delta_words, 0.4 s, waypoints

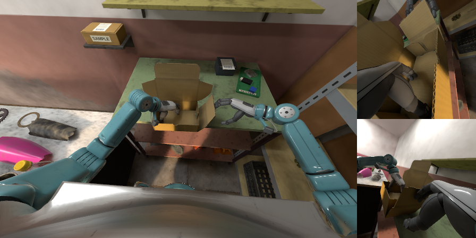R 183 442 303, -64 77 0, -55 -46 69, 59, tips 15 10 124, 21 84 125, 4 84 125. L -46 524 350, 0 100 2, -79 1 -62, 88, tips 16 5 124, 21 -97 126, 4 -97 124. Base. Head 4 57. Camera 1340, 0 84 54, 100 0 0

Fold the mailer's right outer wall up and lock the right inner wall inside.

R left 22 up 7 away 15 tipaway 7 ccw 12 tipright 8 open 1t500500500i500502500m500501500 L left 3 down 15 near 3 tipaway 0 close 1t499499500i500500500m500499501 B500500500
